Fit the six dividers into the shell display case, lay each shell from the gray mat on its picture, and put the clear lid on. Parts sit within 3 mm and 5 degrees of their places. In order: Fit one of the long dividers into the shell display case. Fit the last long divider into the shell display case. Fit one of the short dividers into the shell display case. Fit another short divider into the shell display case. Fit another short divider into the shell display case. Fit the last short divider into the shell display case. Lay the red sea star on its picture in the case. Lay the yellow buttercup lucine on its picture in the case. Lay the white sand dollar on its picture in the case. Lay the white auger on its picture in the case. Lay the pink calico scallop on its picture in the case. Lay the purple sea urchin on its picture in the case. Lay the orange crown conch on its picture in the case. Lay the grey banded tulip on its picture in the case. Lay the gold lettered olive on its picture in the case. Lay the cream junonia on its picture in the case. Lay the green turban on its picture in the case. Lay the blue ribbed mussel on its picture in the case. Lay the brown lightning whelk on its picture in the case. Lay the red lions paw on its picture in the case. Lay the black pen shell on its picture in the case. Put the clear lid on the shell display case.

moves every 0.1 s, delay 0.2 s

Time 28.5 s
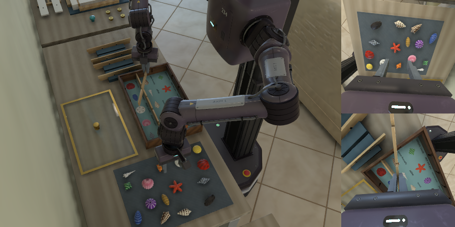C552 R472773528500600501600500495005e465677595 L502759398500600500408500461050e571664394

R533502464500480499500
R525505472500485499500
R515512484499491500500
R507517494499496500500
R502515500
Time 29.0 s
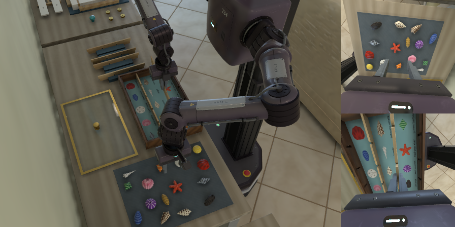C552 R492775506500600501594500535005e461678566 L502759398500600500408500461050e571664394

R500510501
R500504501
hold
hold
hold
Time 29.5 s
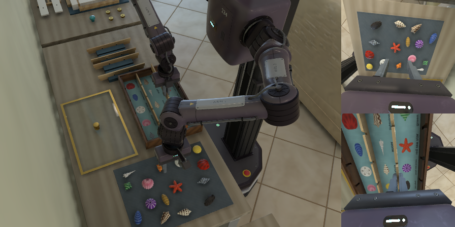C552 R493781504500600500592500538005e461683563 L502759398500600500408500461050e571664394

hold
hold
R500500502
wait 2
R501499502
hold
